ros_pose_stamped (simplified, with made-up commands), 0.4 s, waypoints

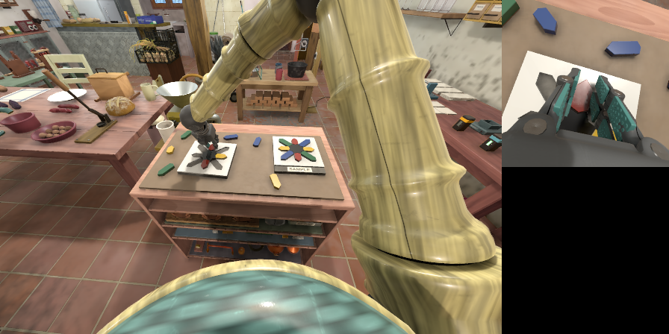R 801 72 66, 51 -14 -85, -27 -96 0, 28. Head -9 45. Camera 131 -12 553, 70 -11 -71, -15 -99 0
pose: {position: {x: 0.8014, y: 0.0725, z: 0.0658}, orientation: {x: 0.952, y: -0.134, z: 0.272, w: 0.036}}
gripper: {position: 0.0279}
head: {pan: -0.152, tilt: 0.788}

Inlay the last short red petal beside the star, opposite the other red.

pose: {position: {x: 0.8017, y: 0.0724, z: 0.0629}, orientation: {x: 0.952, y: -0.133, z: 0.272, w: 0.037}}
gripper: {position: 0.0000}
